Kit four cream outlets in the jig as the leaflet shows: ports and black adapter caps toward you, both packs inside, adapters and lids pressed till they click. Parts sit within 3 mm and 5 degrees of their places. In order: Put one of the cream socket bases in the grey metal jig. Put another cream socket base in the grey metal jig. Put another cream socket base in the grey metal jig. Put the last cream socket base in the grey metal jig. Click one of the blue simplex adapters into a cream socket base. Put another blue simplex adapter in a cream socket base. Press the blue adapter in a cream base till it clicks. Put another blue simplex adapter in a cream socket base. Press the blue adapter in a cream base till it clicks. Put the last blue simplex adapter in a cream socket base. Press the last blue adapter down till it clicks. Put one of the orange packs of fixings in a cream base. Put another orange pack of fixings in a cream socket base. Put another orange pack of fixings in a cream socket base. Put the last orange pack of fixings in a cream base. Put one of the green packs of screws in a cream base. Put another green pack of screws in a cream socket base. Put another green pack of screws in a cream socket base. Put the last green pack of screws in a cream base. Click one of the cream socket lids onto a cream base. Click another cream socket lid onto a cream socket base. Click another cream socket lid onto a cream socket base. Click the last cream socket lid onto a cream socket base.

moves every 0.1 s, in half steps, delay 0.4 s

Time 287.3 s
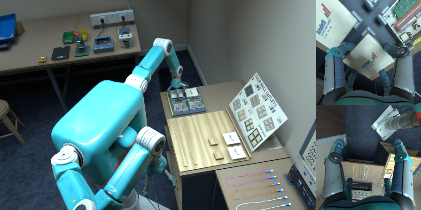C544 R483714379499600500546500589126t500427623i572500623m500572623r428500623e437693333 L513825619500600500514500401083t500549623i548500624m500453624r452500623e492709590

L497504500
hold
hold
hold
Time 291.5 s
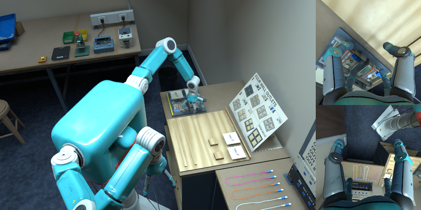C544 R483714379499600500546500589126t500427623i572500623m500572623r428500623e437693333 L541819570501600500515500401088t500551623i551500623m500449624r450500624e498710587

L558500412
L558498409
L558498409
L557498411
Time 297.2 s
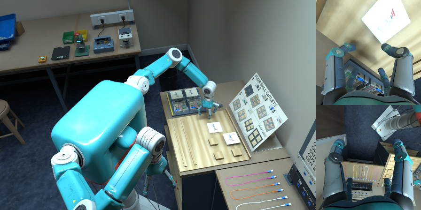C544 R483714379499600500546500589126t500427623i572500623m500572623r428500623e437693333 L559819564501600501516501401081t500547623i547500623m500453623r453500623e504722584

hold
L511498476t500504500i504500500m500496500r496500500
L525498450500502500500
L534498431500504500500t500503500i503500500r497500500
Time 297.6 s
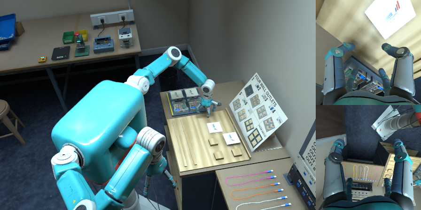C544 R483714379499600500546500589126t500427623i572500623m500572623r428500623e437693333 L558819565500600501516501401082t500548623i548500623m500453623r452500623e504722584

L538498422500504500500
L535504425500504500500
L530510438499504499500
L519518458499504499500
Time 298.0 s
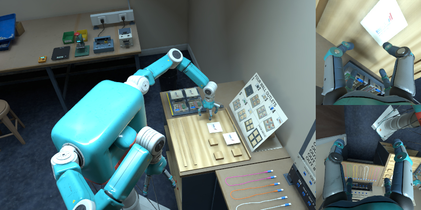C544 R483714379499600500546500589126t500427623i572500623m500572623r428500623e437693333 L562819558500600501515501401088t500551623i551500623m500450623r449500623e506725582

L511522476
L503514489500502500500
L500504497
hold
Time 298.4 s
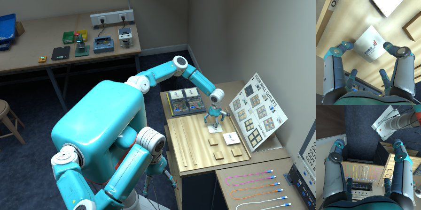C544 R483714379499600500546500589126t500427623i572500623m500572623r428500623e437693333 L569821543500600500512500401089t500551623i551500623m500449623r449500623e513733575

hold
L499520501
L499540501501500499500
L499536501
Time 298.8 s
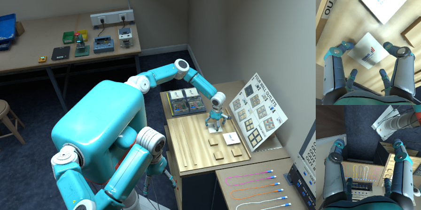C544 R483714379499600500546500589126t500427623i572500623m500572623r428500623e437693333 L570824540500600500511500401089t500551623i551500623m500449623r449500623e515737572

L499520501
L497508500
hold
L499502501
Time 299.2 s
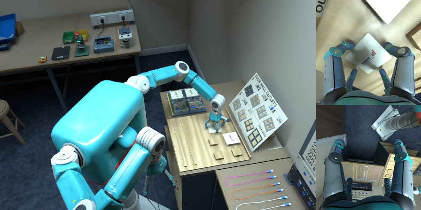C544 R483714379499600500546500589126t500427623i572500623m500572623r428500623e437693333 L570830541500600501511501401089t500551623i551500623m500449623r449500623e515741570

hold
Lt500498500i498500500m500501500r502500500
Li497500500
Li496500500
Li495500500m500502500
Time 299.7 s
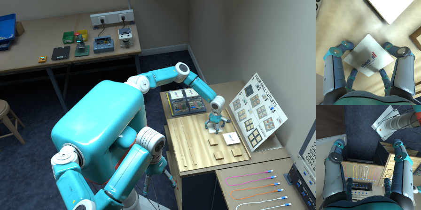C544 R483714379499600500546500589126t500427623i572500623m500572623r428500623e437693333 L571831541501600501511501401087t500550623i550500623m500449623r449500623e515742570

Li494500500m500503500
Lm500504500
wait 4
L497496500
L497492500
L499482501i503500500m500498500
L499474501i505500500m500497500
Li506500500m500496500
L500492500i502500500m500499500
Li499500500m500501500
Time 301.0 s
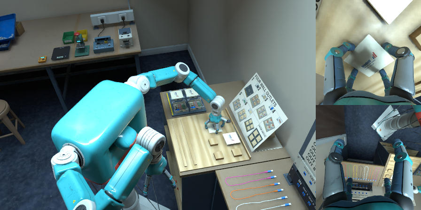C544 R483714379499600500546500589126t500427623i572500623m500572623r428500623e437693333 L570831541500600501511501401085t500550623i547500623m500452623r450500623e515740570

hold
L499494501i498500500
L499480501
L499470501
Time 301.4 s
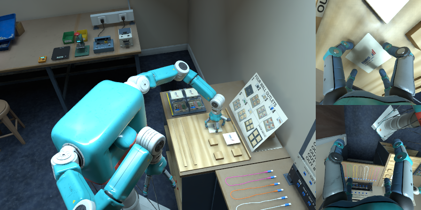C544 R483714379499600500546500589126t500427623i572500623m500572623r428500623e437693333 L570828541501600501511501401087t500549623i552500623m500449623r451500623e515739571

L499478499
hold
hold
L499498501
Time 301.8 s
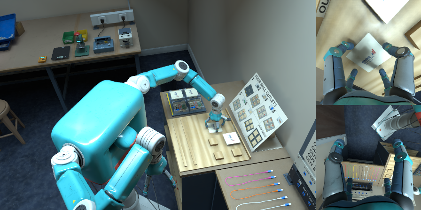C544 R483714379499600500546500589126t500427623i572500623m500572623r428500623e437693333 L570825541501600501511501401086t500549623i550500623m500450623r451500623e515737572

hold
hold
Lt500502500i501500500m500499500r498500500
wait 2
L499520501
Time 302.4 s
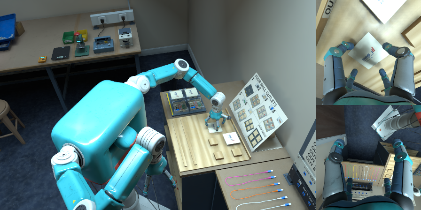C544 R483714379499600500546500589126t500427623i572500623m500572623r428500623e437693333 L570824541501600501511501401088t500551623i550500623m500450623r450500623e515737572

L499540501
L499536501497500500500
L499520501
L497508500
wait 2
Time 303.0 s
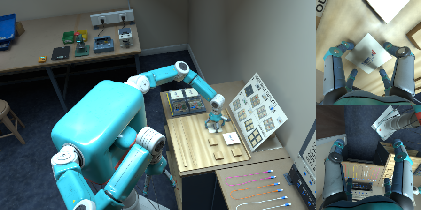C544 R483714379499600500546500589126t500427623i572500623m500572623r428500623e437693333 L570830541500600501511501401088t500551623i551500623m500449623r449500623e515740571

Lt500497500i497500500m500504500r504500500
Lm500507500r507500500
L499500501500500500500m500508500r508500500
Li497500500r508500500
Lt500498500i496500500m500507500
Lt500497500i494500500
hold
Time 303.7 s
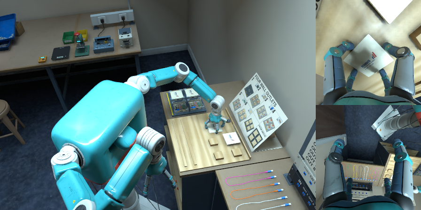C544 R483714379499600500546500589126t500427623i572500623m500572623r428500623e437693333 L570831541501600500511500401084t500549623i549500623m500451623r452500623e515741570

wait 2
L499496501
L499490501
L500480500
L499476499
L499482499
hold
L499496501
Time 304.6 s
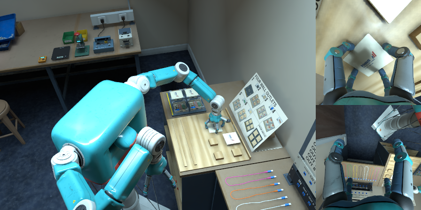C544 R483714379499600500546500589126t500427623i572500623m500572623r428500623e437693333 L570830541501600500511500401083t500549623i549500623m500453623r453500623e515740571

hold
L499494501
L499482501
L497468506
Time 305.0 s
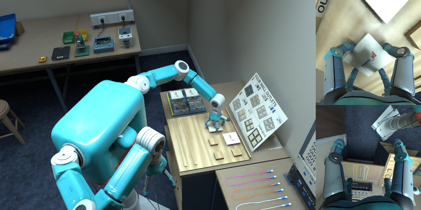C544 R483714379499600500546500589126t500427623i572500623m500572623r428500623e437693333 L570828541501600500511500401083t500549623i549500623m500453623r453500623e515739571

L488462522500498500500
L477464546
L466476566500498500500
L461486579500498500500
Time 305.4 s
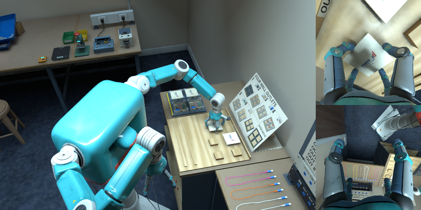C544 R483714379499600500546500589126t500427623i572500623m500572623r428500623e437693333 L570825541501600500510500401083t500549623i549500623m500453623r453500623e514738572

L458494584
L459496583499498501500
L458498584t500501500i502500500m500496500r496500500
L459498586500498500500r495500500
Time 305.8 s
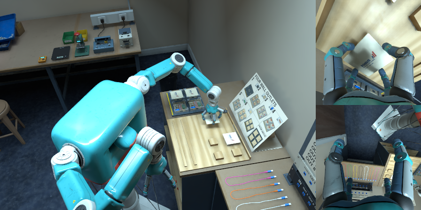C544 R483714379499600500546500589126t500427623i572500623m500572623r428500623e437693333 L565819552501600500512500401083t500549623i549500623m500453623r453500623e510730578

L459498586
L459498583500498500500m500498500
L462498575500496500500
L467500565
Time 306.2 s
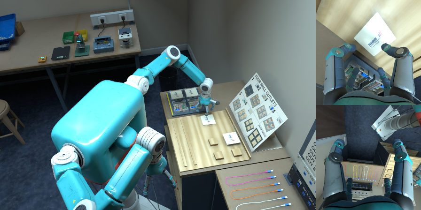C544 R483714379499600500546500589126t500427623i572500623m500572623r428500623e437693333 L556819570500600500513500401078t500547623i545500623m500455623r455500623e502721585

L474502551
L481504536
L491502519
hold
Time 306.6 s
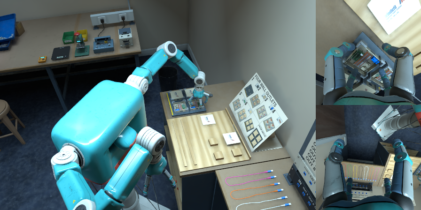C544 R483714379499600500546500589126t500427623i572500623m500572623r428500623e437693333 L547819589501600500515500401082t500548623i547500623m500452623r453500623e497713588

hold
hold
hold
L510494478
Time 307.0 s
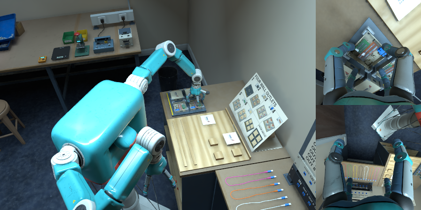C544 R483714379499600500546500589126t500427623i572500623m500572623r428500623e437693333 L545820594501600500515500401082t500548623i547500623m500452623r453500623e496713588

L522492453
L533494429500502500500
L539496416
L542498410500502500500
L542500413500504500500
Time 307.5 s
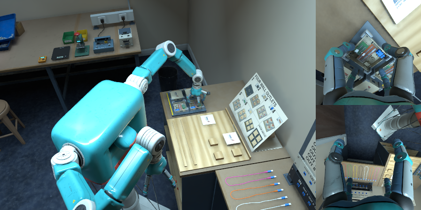C544 R483714379499600500546500589126t500427623i572500623m500572623r428500623e437693333 L547819589501600500515500401082t500548623i547500623m500452623r453500623e497714588

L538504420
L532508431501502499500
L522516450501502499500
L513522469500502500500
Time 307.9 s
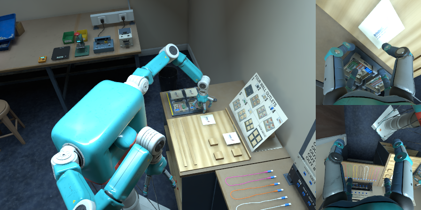C544 R483714379499600500546500589126t500427623i572500623m500572623r428500623e437693333 L555819572500600500514500401082t500548623i548500623m500452623r453500623e500718586

L505516487
hold
hold
hold
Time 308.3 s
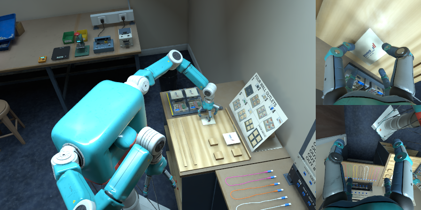C544 R483714379499600500546500589126t500427623i572500623m500572623r428500623e437693333 L561823559501600501512501401082t500548623i548500623m500452623r453500623e506727582

Lt500503500i504500500m500496500r496500500
hold
Li503500500m500497500
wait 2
L500518500
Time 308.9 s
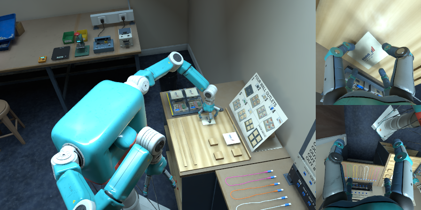C544 R483714379499600500546500589126t500427623i572500623m500572623r428500623e437693333 L562824558500600501512501401085t500549623i549500623m500451623r451500623e507729581

L500538500500502500500
L500536500
L500520500
L497506500
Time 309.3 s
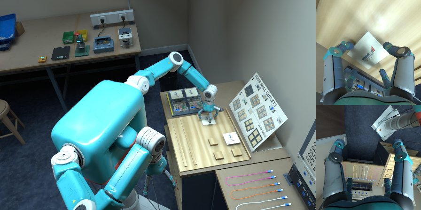C544 R483714379499600500546500589126t500427623i572500623m500572623r428500623e437693333 L562826558501600501512501401088t500551623i551500623m500449623r449500623e507731581

L497500500
hold
hold
Lt500495500i492500500m500508500r508500500
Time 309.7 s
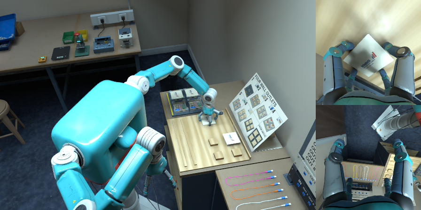C544 R483714379499600500546500589126t500427623i572500623m500572623r428500623e437693333 L562831558500600501511501401088t500551623i551500623m500449623r449500623e507735579

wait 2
Lt500496500i492500500m500508500r507500500
Lt500494500
Lt500492499r507500500
hold
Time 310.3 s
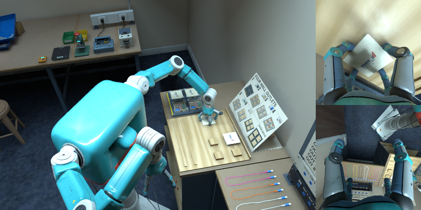C544 R483714379499600500546500589126t500427623i572500623m500572623r428500623e437693333 L562831558501600501511501401082t500547623i548500623m500452623r452500623e507735579

hold
Lt500499500i496500500r502500500
Lt500498500i495500500r504500500
Lt500497501i493500500r505500500
Lt500495501r506500501
Lt500493501i492500500m500506500
L499496501t500492500m500505500r507500500
L499490501
L500482500t500499499i498500500
L500476500t500499498i497500500m500505500
L500482500t500502498m500501500
Lt500501500i501500500
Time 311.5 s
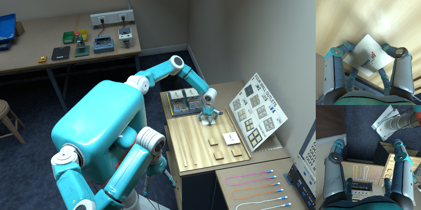C544 R483714379499600500546500589126t500427623i572500623m500572623r428500623e437693333 L562831558500600501511501401082t500547624i548500623m500452623r452500624e507735579

hold
hold
L497498500t500505500i506500500m500493500r490500500
hold
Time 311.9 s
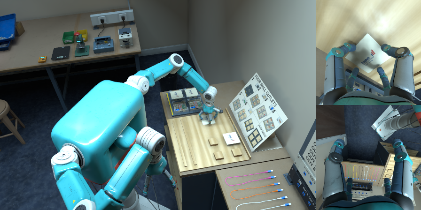C544 R483714379499600500546500589126t500427623i572500623m500572623r428500623e437693333 L562828558500600501511501401076t500546622i545500623m500456623r459500623e507732580

L499498501
hold
hold
hold
L499506501
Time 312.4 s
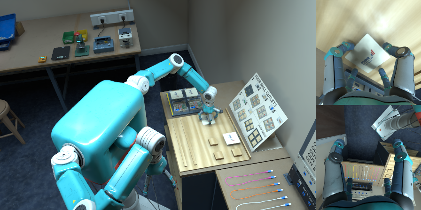C544 R483714379499600500546500589126t500427623i572500623m500572623r428500623e437693333 L562828558500600501511501401086t500550623i550500623m500450623r451500623e507732580

L499512501
L499514501
L499512499
L498506489500498500500
L497498476
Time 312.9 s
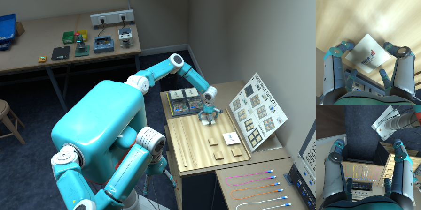C544 R483714379499600500546500589126t500427623i572500623m500572623r428500623e437693333 L562828558500600501511501401088t500551623i551500623m500449623r449500623e507733580

L495496456500498500500
L493498442
L493498436500496500500
L495498435
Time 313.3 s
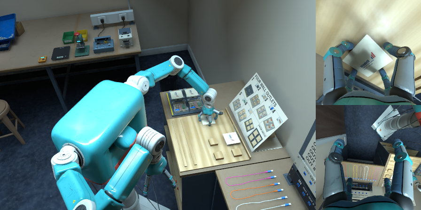C544 R483714379499600500546500589126t500427623i572500623m500572623r428500623e437693333 L562831557500600501511501401089t500551623i551500623m500449623r449500623e507735579

L493498436500496500500
L494498443
L495498456499498499500
L496498474
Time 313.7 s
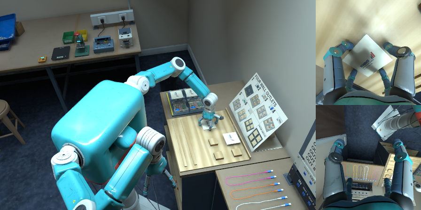C544 R483714379499600500546500589126t500427623i572500623m500572623r428500623e437693333 L560831544500600501514501401089t500551623i551500623m500449623r449500623e510738576

L499498490
L503500500
hold
L501500504500500500500
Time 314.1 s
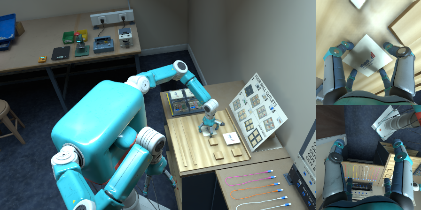C544 R483714379499600500546500589126t500427623i572500623m500572623r428500623e437693333 L560831533501600501516500401089t500551623i551500623m500449623r449500623e512740573

hold
hold
Lt500497500i496500500m500505500r505500500
Li494500500m500506500r506500500
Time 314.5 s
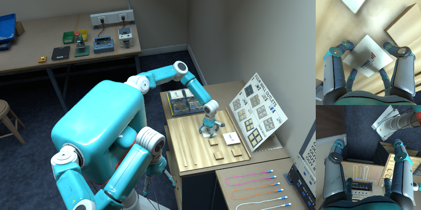C544 R483714379499600500546500589126t500427623i572500623m500572623r428500623e437693333 L560831532501600501516500401089t500551623i551500623m500449623r449500623e513741573

hold
Li494500500m500506500r506500500
Lt500498500
Lt500497500
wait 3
L499490501
L499478501
L500472500
L500472492
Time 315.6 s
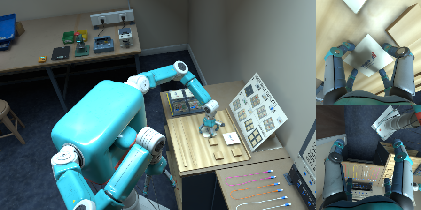C544 R483714379499600500546500589126t500427623i572500623m500572623r428500623e437693333 L560831532501600501516500401083t500548623i548500623m500452623r451500623e513741573

L506480459
L511490425
L514498409
L514500411
